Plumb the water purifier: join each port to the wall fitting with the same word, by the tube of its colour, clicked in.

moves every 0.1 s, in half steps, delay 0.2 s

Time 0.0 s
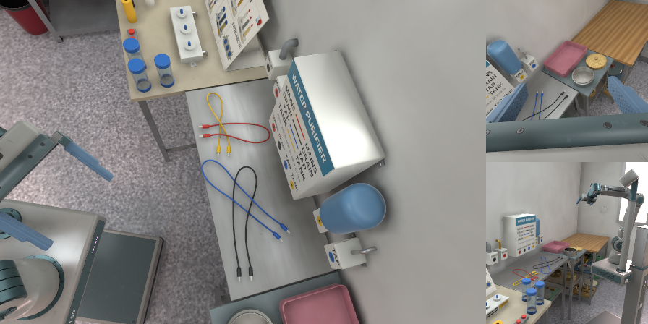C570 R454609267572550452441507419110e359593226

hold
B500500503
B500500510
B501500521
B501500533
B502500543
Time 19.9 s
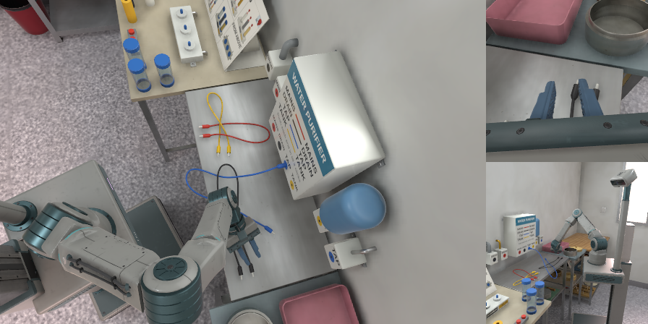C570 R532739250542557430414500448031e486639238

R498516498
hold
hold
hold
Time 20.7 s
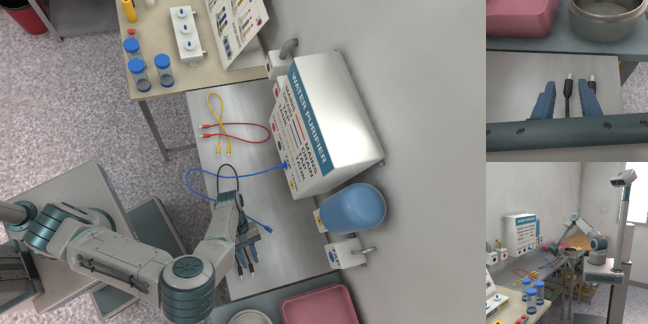C570 R532747247534557425409500459031e490647238

R502518496500498500500
hold
hold
R500500500500500500469
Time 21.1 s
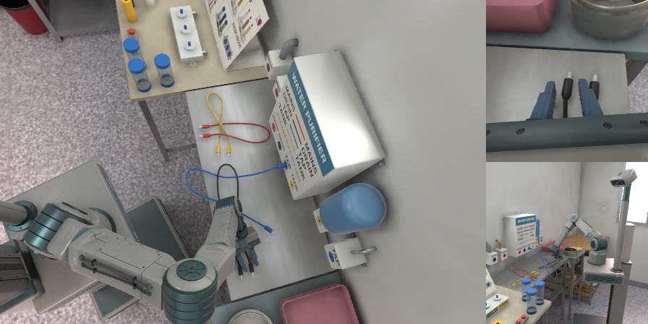C570 R533752245536557426410500456031e491650237

hold
hold
hold
hold
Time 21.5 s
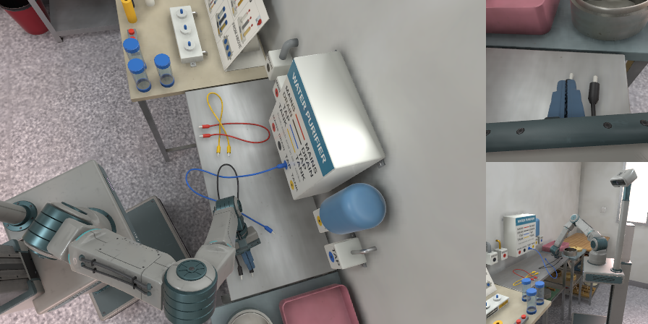C570 R533752245536557426410501456000e491650237

hold
R500504498502500502530
hold
hold
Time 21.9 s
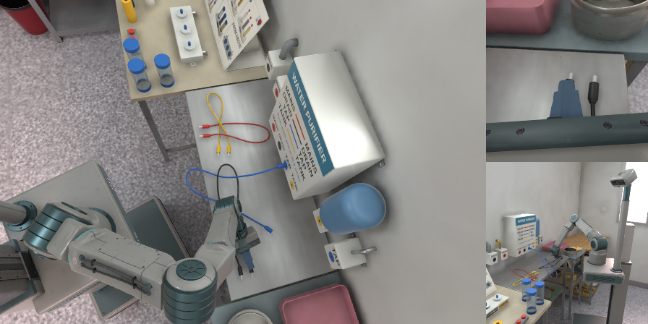C570 R533752245536557426410501456000e491650237

hold
R500492502
R500480500
R496470506
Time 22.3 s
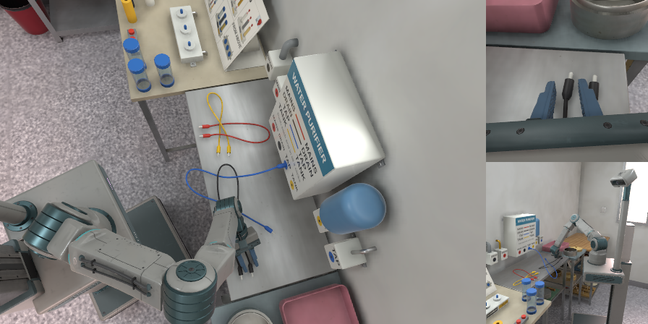C570 R533752245536558427410500456030e491650237

R493466516
R489470522
R489476522500500502500
R490486514e498496504
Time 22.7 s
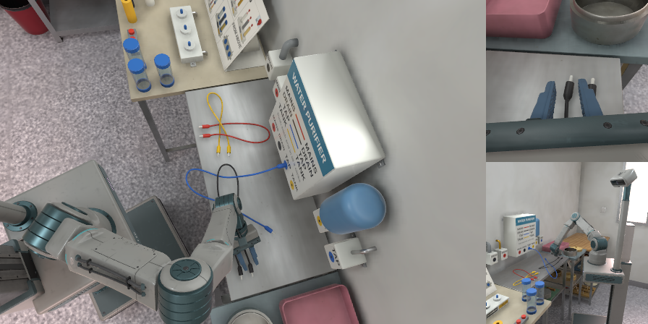C570 R532746247536558427410500456030e489646237

hold
hold
hold
R504512492500504500500
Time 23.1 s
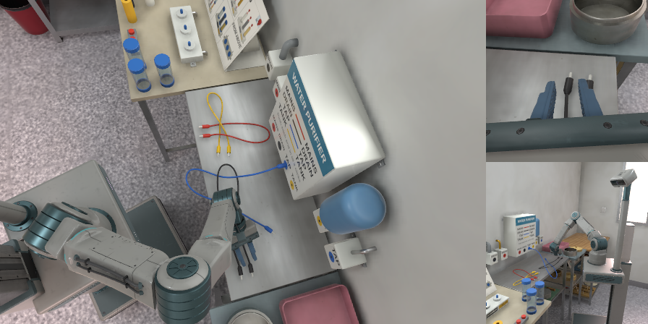C570 R530744249535558427410500456030e489644238

R507522484498508500500
R509532476498510498500
R509532476498510498500
R507530480
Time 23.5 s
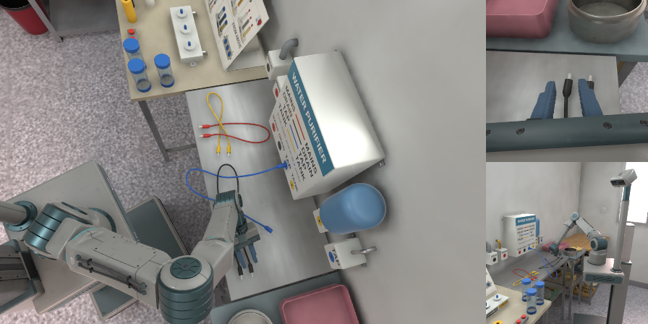C570 R531747247533558425409499460030e490646238

R506526488500504500500
R504524492
R502522494
R502514496
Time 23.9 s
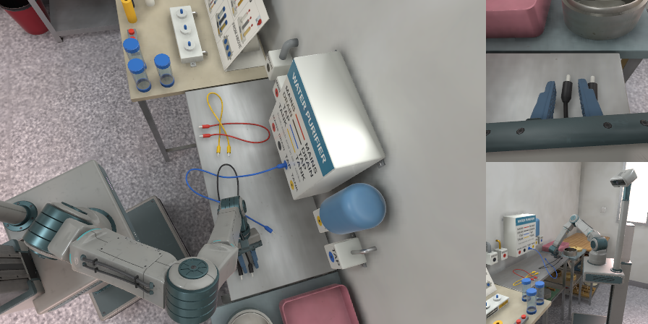C570 R533753243530557423407500464030e492651238

hold
hold
R500500500500500500470
hold
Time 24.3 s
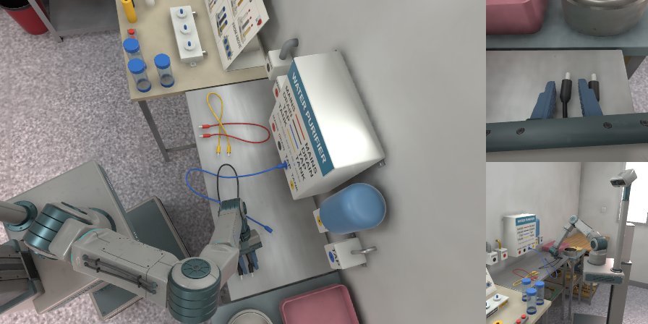C570 R533755243530557423407500464030e493653238

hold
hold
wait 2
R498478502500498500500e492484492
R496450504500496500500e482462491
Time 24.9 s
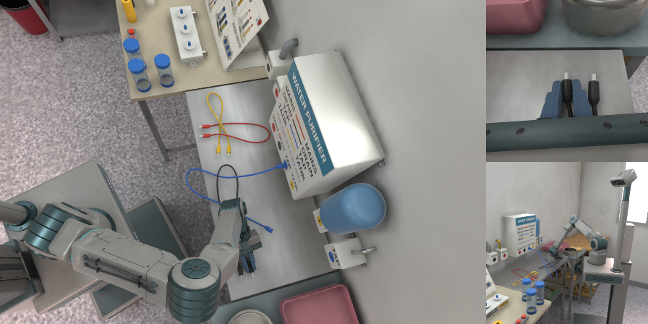C570 R533755242530557423407500464014e493654238

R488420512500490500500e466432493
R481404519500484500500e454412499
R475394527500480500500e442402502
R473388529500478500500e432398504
